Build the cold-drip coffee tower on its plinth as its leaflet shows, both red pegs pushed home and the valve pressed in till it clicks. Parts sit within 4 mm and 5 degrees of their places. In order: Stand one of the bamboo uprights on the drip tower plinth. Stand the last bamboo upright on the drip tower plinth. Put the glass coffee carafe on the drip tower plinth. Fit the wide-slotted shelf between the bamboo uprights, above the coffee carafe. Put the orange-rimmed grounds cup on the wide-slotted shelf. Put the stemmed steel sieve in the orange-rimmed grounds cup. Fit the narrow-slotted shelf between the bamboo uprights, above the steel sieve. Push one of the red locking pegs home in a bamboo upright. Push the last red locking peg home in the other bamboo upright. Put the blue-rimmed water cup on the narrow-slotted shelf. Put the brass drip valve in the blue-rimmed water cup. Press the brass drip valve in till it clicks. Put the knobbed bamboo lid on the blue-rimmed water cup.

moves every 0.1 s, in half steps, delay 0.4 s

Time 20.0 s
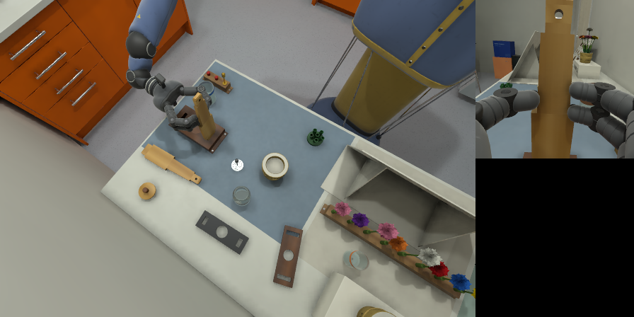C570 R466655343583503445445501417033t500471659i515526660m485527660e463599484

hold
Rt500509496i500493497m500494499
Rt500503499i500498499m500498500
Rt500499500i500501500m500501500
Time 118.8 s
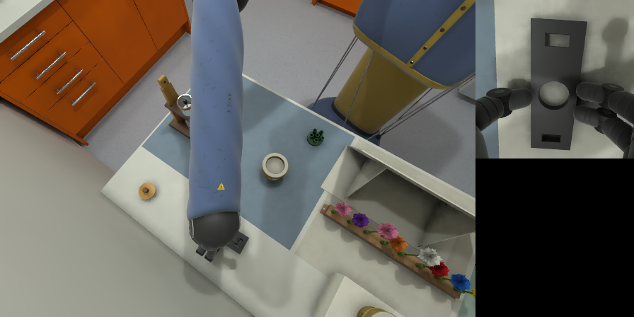C570 R479692259500600500449500414049t500463663i515534660m485534660e491565360

R502494501t500505498i500495499m500496500
R503494499e507500492
R503492499t500506497m500496499
hold
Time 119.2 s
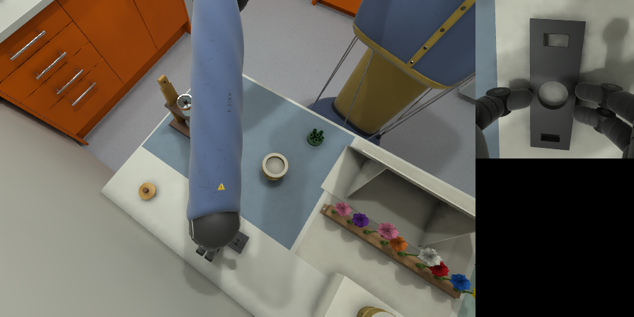C570 R479692259500600500449500414048t500462662i515532660m485533660e491564360

R502490501i500495498
R502480501
R502470501
R504464500
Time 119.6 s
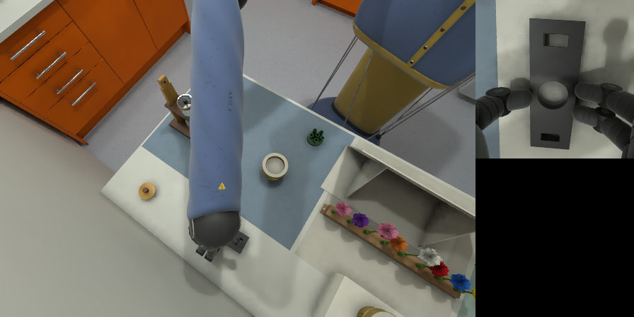C570 R479691259500600500449500414048t500462662i515532660m485532660e491563360

R504464500
R504476500
hold
hold
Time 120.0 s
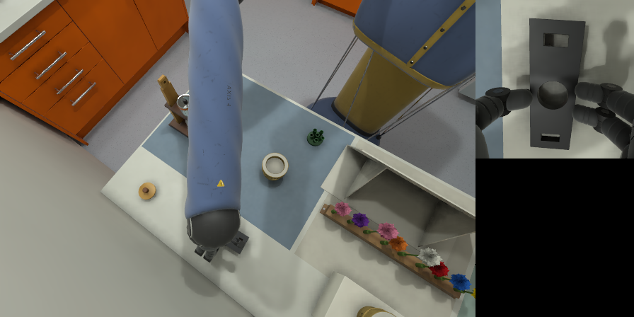C570 R479686259500600500449500414048t500462662i515532660m485532660e491560361

hold
R503482504495500504500
R501466507490498510500
R493448517484498516500e467458550
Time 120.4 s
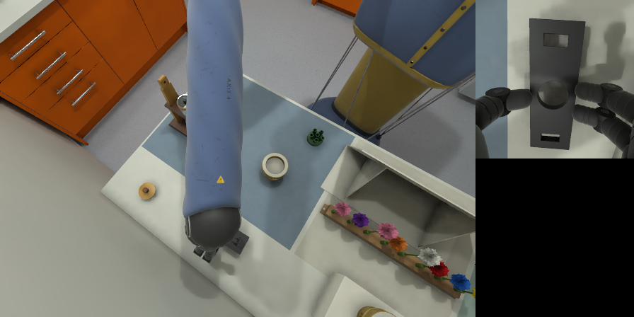C570 R479684259500600500449500414048t500462662i515532660m485532660e491559361

R487440527480496519500e459450569
R478434538476496523500e451448587
R474432547475494525500e450452598
R469430556475494525500e453452604
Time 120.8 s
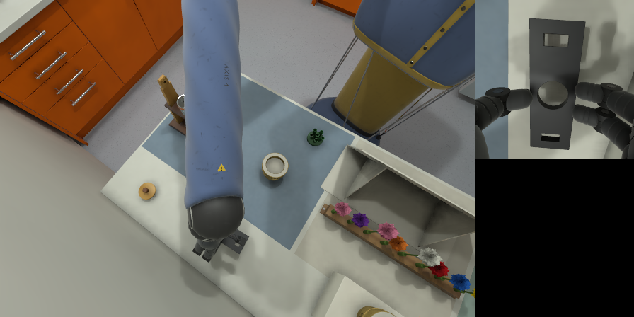C570 R478678260494600494450491414048t500462662i515532660m485532660e486553368

R466430561475496525500t500506498i500494497m500496498e456460606
R460432567477498524500e462462609
R457432572481498521500e466468609
R453432575485498514500e470472610
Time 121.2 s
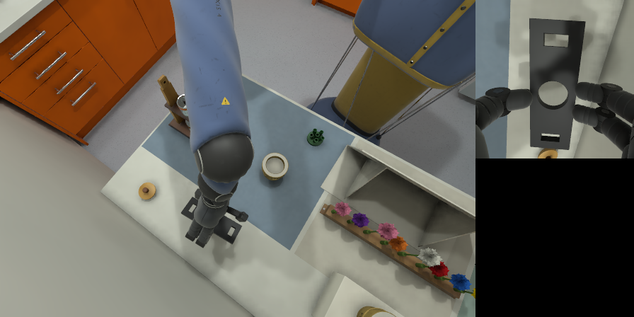C570 R472664269477594476457468416048t500462662i515532660m485532660e476541389

R452434576490498510500e474478607
R452436576495500504500e481480599
R454440577501502498500e486480593
R454440577507504492500e493476586
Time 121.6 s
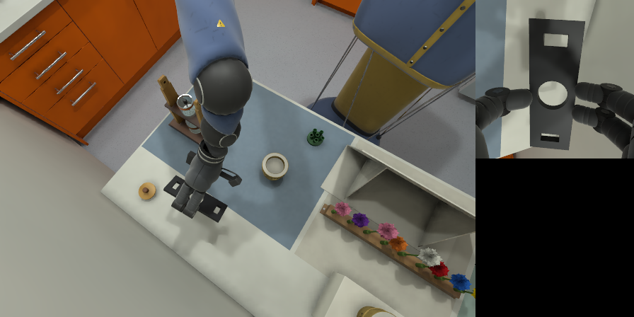C570 R462650284463585462465450421048t500462662i515532659m485532660e469533413

R453440579512504486500e498476577
R455442580518506480500e502476561
R458444579523506476500e506476542
R465452574525508473500e508476518
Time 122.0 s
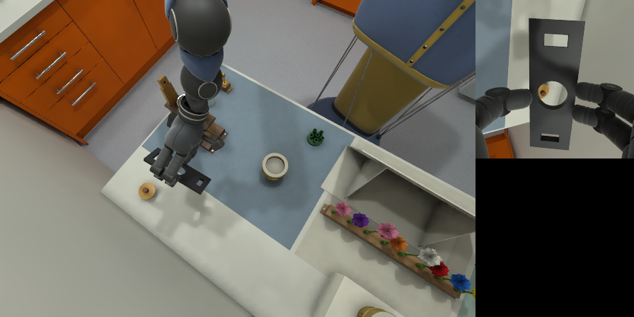C570 R452638300463585462464449422048t500462662i515532659m485532660e467527433

R472458569527508472500
R480464564527508472500
R487472559529508473500
R496480555528508475500e511482460
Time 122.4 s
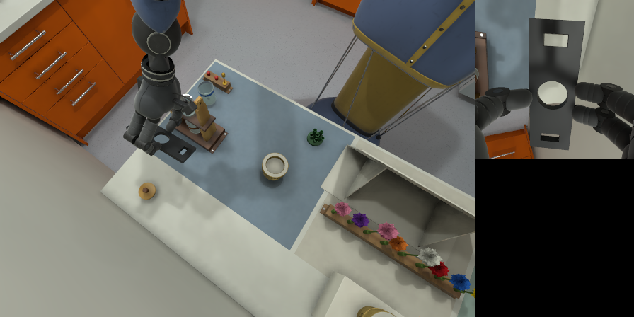C570 R444627317476594475454466418048t500462662i515532659m485532660e468521444

R505486549524506477500e515474460
R512492536519504483500e515474465
R511496525513504489500e512480470
R510496510
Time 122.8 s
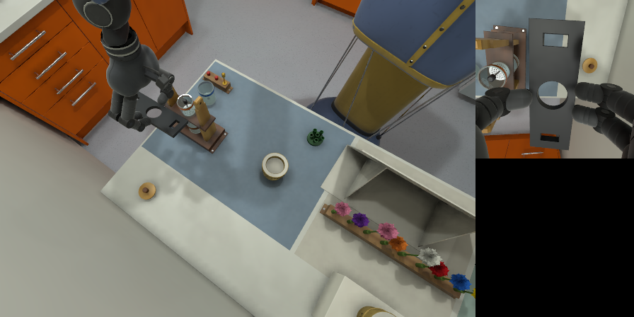C570 R441622331495600493446491417048t500462662i515532659m485532660e470517442

R505496503
R503498502503500499500
hold
R503496499
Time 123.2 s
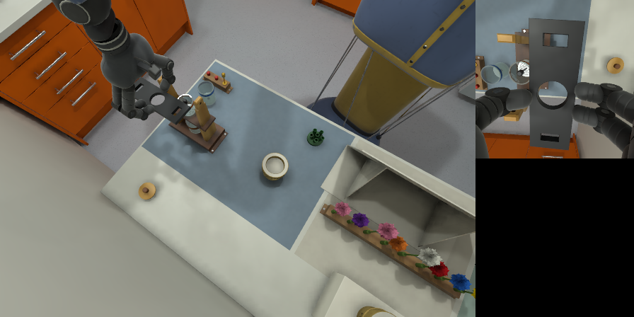C570 R442622337504600502443503418048t500462662i515532659m485532660e473512438

R506496501
R514500515502500501500
R524504532
R534504549504500500500
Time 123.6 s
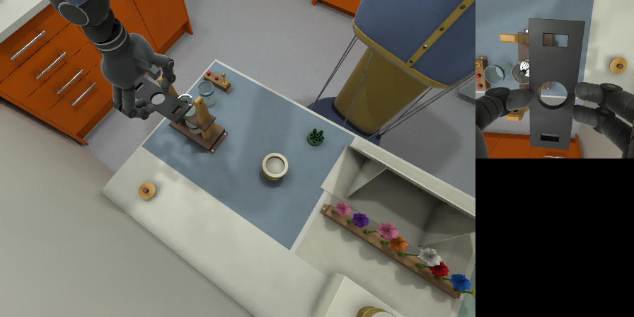C570 R442622337504600503443505418048t500462662i515532659m485532660e473512437

R542506560e497502546
R538510551503498499500
R526512535503498499500
R514518517
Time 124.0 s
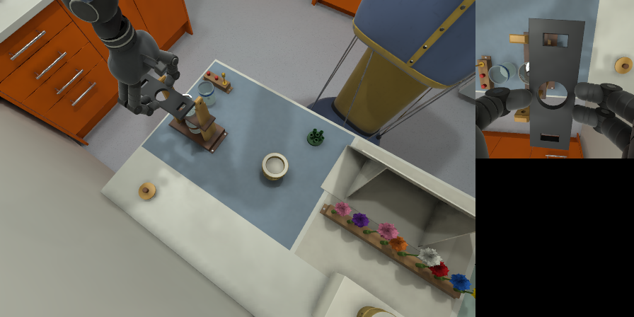C570 R446623343504600504443506418048t500462662i515532659m485532660e472513443

R507520504
R503518499
R503514499
R503514502
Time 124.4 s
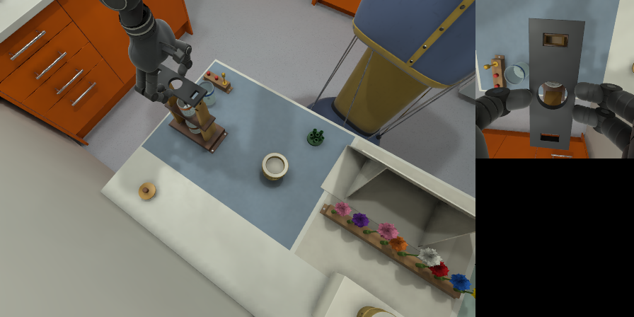C570 R452626351504600506444507417048t500462662i515532659m485532660e472513450

R504516500
R503520499
R503524499e495512493
R503522499
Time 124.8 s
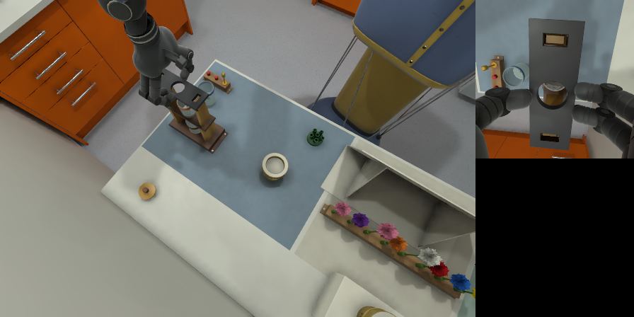C570 R452630351504600506444507417048t500461662i515532659m485532660e471516449

R503518499
R502510501
hold
hold
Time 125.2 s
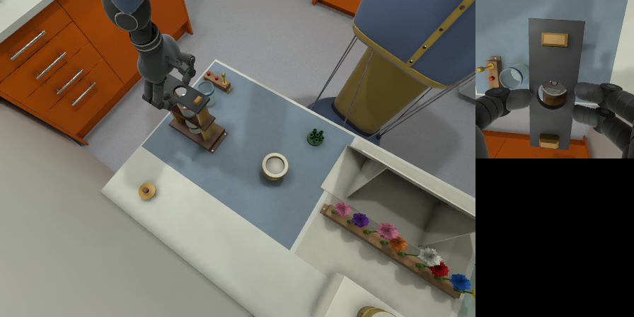C570 R452636351504600506444508417048t500461662i515532659m485532660e470518448

hold
Rt500503499i500497499m500498499
Rt500501500i500499500m500499500
Rt500498502i500502500m500502500
Rt500497504i500503502m500503502
Rt500494507i500505505m500505504
R504498500t500492510i500510513m500510513
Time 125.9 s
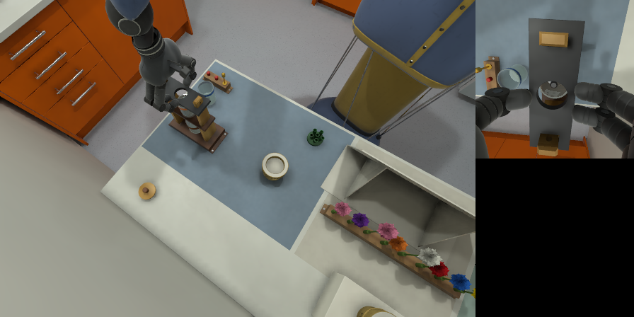C570 R452637351504600506444508417048t500461662i515532659m485532659e469519448

Rt500494510i500505511m500505511
Rt500498506
R503496499t500501501i500503505m500503505
Rt500501499
